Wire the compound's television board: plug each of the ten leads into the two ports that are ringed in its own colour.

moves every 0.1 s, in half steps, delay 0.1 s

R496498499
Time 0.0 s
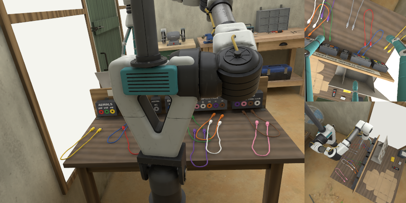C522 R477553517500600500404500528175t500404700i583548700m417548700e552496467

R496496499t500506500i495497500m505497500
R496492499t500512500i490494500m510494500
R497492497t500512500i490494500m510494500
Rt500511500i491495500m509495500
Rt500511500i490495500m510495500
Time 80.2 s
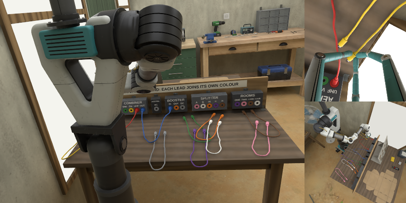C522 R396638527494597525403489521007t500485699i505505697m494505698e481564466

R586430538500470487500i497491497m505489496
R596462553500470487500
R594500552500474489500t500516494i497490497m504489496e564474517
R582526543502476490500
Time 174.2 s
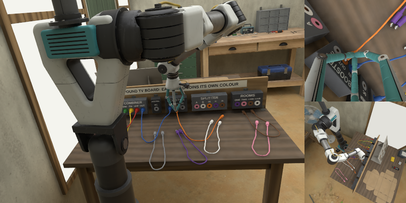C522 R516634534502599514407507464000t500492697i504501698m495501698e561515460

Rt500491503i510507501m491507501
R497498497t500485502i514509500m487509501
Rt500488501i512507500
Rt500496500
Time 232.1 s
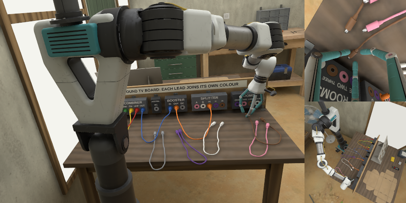C522 R610646520484597520402487483031t500478699i519511699m481511699e581533433

R497512497
R497504497t500504500i496498500m503498500
R495502496t500504500i497497500m503498500
Rt500504500i497497500m503498500
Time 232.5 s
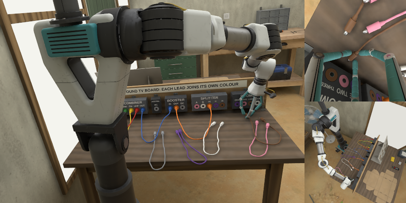C522 R611647520485597521402488484022t500483699i514509699m484509699e580533434

Rt500504500i497497500m503499500
Rt500499500i501500500m503499500
Rm503498500
Rm503498500
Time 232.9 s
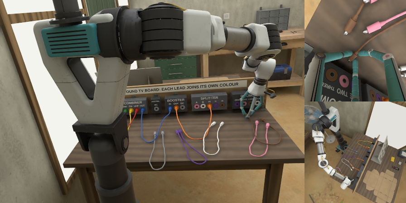C522 R611647521485597521402488484017t500484699i513508699m487508699e580533434

Rt500506499i492495498m506496498
Rt500508498i491494497m508495497
Rt500502499i498498499m502499499
R495498496t500499500i503501500m497501500
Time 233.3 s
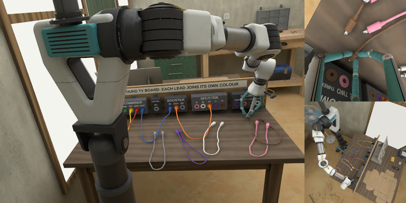C522 R611647521485597521402488484013t500485699i510508698m490507699e580533434

Rt500497500i504501500
R495494496t500497501i504502501m496501501
R495484496t500496501i504501501m496501501
R495474496t500494500i505502500m496502500
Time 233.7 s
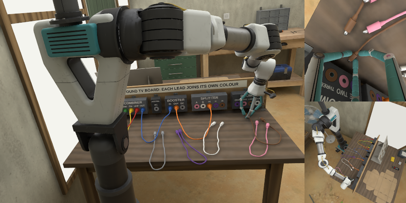C522 R610647520485597521402488484021t500482699i514510699m486509699e580533434

R495466496t500495500i504502500m496502500
R494466498t500498500m497502500
R497474497m498501500
Ri501500500
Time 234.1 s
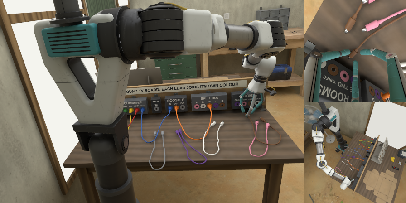C522 R610643520485597521402488484030t500478699i518511699m482511699e582530432

hold
R496494499t500499500m499500500
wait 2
R496506499500496500500
R496514499500492500500
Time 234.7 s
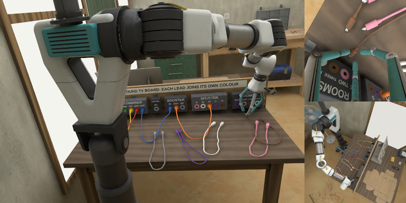C522 R610642520485597521402488484032t500477699i519511699m481511699e582530432

R496524499
R494526498t500502500i499499500m502499500
R495520496t500504500i497498500m504498500
R495510496500498500500
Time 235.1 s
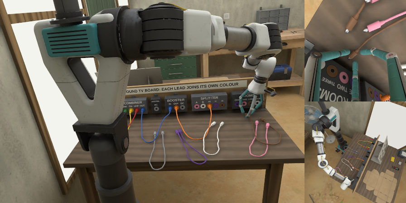C522 R611646521484597520403487481030t500478699i518511699m481511699e580534434

R495504496t500504500i497498500m504498500
Rt500504500i497498500m504498500
R494502498m504498500
Rt500503501i497498501m504498501
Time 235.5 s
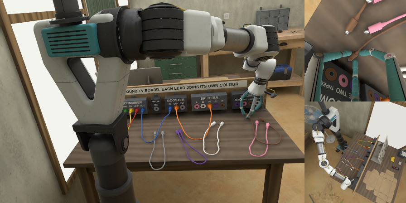C522 R611647521483597520403488480020t500483699i514509699m487508699e579535435

Rt500499500m504498500
Rt500501499i498498499m503498498
Rt500509496i490493495m511492494
Rt500517494i483489492m518488491
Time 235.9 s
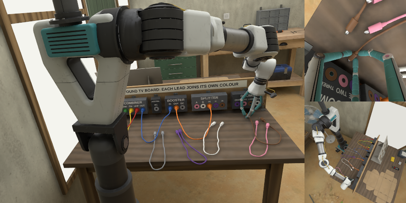C522 R611647521484597520403488480016t500483699i512508699m489507700e579535435

Rt500519494i481488492m520487491
Rt500514496i487491495m512490495
Rt500504499i497497499m501496499
R494496498t500499500i502500500m496500501
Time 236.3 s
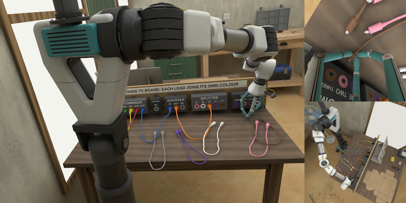C522 R611648521483597520403488480009t500485698i509507698m496506697e579535435

Rt500498500i502501500m495500501
R495492496t500497500i503501500m495500501
R495484496t500497500i503501500m495501500
R495472496t500496500i503501500m496501500
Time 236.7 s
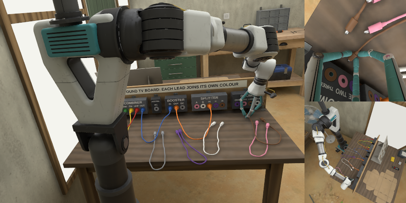C522 R610648521483597520403487480016t500482698i512508698m491507698e579534435

R497466497i504502500m495503500
R497466497t500498501i504502501m494503501
Ri504502501m494502501
R496484499t500499501i503501501m496501501
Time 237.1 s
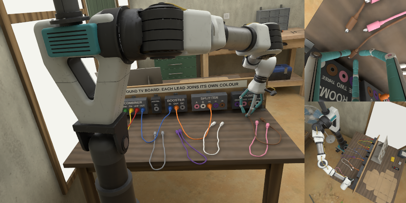C522 R610644520483597520403487480025t500479698i516510698m485510698e581532433

Rt500499501
Ri502500501m499501501
hold
hold
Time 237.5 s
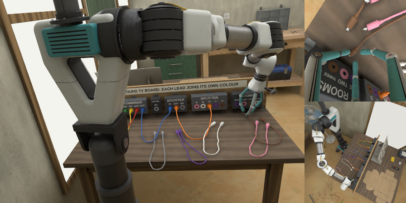C522 R610643521483597520403487480032t500478699i519511700m481511699e581532433

R496496494502506501500t500503500i497498500m502498500
R497498490506514502500t500505500i495497500m504497500e509496488
R497500484511524504500t500505500i495497500m504497500
R498500478517532506500t500505500i496498500m504497500
R499502474521540508500t500503499i495497498m504498498
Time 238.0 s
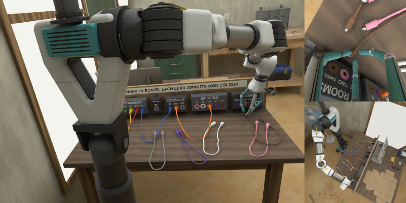C522 R610643520484596523402487485023t500482699i515509700m484509700e583530430

R497502473522542510500t500508498i490494497m510495497
R497502473524544511500t500501500i498499500m502499500
R495502473524546511500t500504499i496498499m504498499
R495504473524546509500t500497501i505503502m496502502
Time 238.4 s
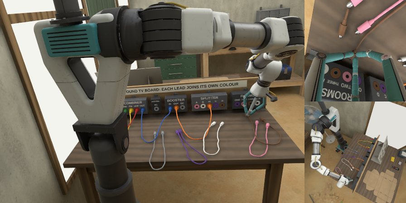C522 R611644517486591538402482507008t500488699i508505698m491505698e590528415

R495502475524544509500
R494502476523540508500e514492452
R492504480520534510500
R490510486514526507500
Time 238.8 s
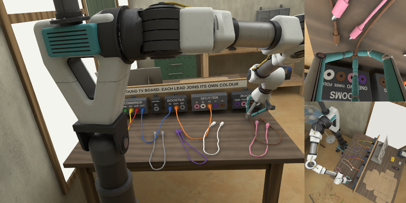C522 R612644515492586550406477525014t500486699i512507700m488507699e592527407

R489518490511516506500t500502500i497498500m502499500
R492516493t500504500i495497500m504498500
R493512495
Rt500504500i495497500m504498500
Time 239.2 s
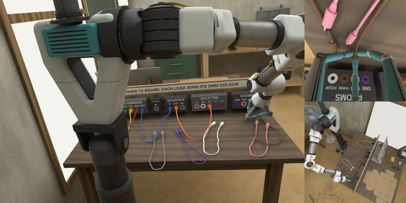C522 R611647514495582557411471534008t500489699i509505700m491505699e593527405

R492500497t500504500i495497500m504498500
R493500495t500504501i495497500m504497500
R493498491t500504500i494497499m505497500
R494498476t500505500i493496499m505497500
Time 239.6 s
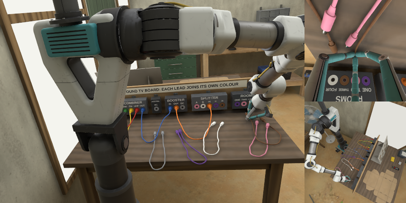C522 R611647514495582557411471534002t500492700i506503701m493504700e593527405

R496496458t500506500m505497500
R498496437t500506499m506497499
R498496425t500504498i495496497m504498498
R498498431t500509497i489492495m510494496
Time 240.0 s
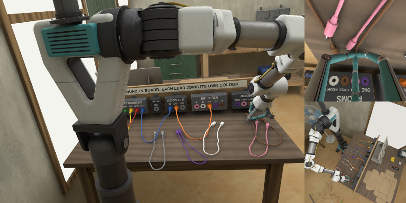C522 R612647508495582557411471534000t500495701i505505702m495503701e594526398

R497498444t500510496i486490494m512493495
R496496464t500504497i493494495m505496496
Rt500492498i505501497m494503498
R493494491t500484499i514507498m486508499
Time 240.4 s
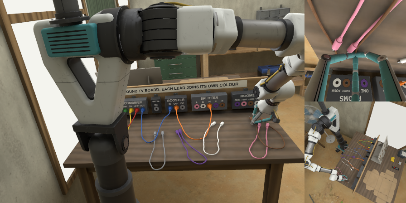C522 R613647500495582557411471534000t500494700i505504701m496503701e595525393

R492492497t500483500i515508499m486508500
R494490500497496497500t500486501i512506501e500492511
R495488502493490495500t500490501i504502500m496502500e501490522
R495482509488478493500t500493501
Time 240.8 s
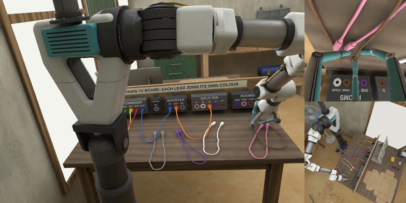C522 R613646499495582557410472533031t500478699i519512699m481511699e595524393

R494476515483468494500t500497501i499499500m501499500
R494472523479460492500t500506499i494496498m507496498
R490474526477456492500t500512497i489493496m512493496
R490480533477454492500t500501500i501501501m498501501
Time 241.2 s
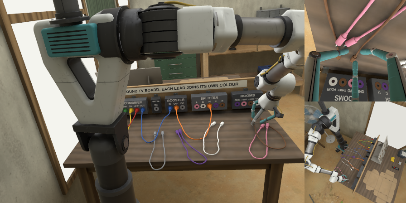C522 R613644501490587548405478521026t500477699i516509698m485509698e594523399

R491486535476454491500t500498501
R493490536476454489500t500496502
R493492536478456490500
R492492533480460490500m499501500
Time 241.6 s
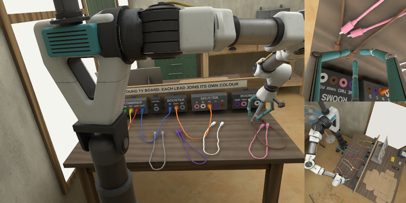C522 R612643505485592535401483502030t500477699i519511700m481510700e592524408

R493492530482466491500e470514587
R494494521485472494500e471514572
R494494515489480496500e475510555
Re484512537
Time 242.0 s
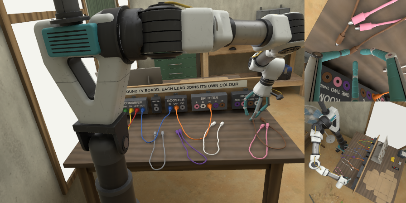C522 R611643509483596523402486484032t500477700i519511700m481511700e589526420

hold
hold
hold
hold
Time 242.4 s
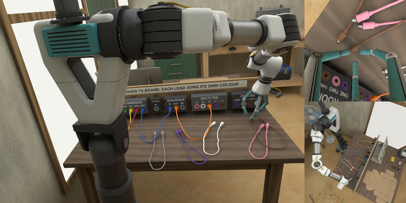C522 R611643510482597519403487479032t500477700i519511700m481511700e587526423

R497496497501506498500
R498496493501512498500
R500498489501524498500
R502500484501532498500
R499504485503534499500
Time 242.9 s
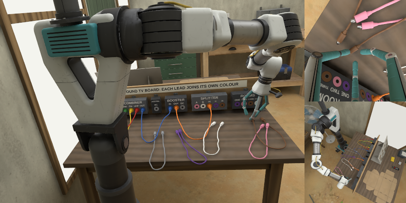C522 R611643510484597520402487484032t500477700i519511700m481511700e588526422

R499510485503532499500
R498518489
R498524493500514500500t500503500i497498500m503498500
R497520497500506500500t500505500i495497500m505497500
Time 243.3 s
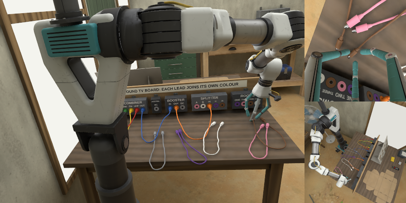C522 R612645508488597523401488502032t500477700i519511700m481511700e589526418

R496512499t500505500
R496504499t500505500i495497500m505497500e494506515
Rt500505500i496497500m505497500
Rt500505500i496497500m505497500
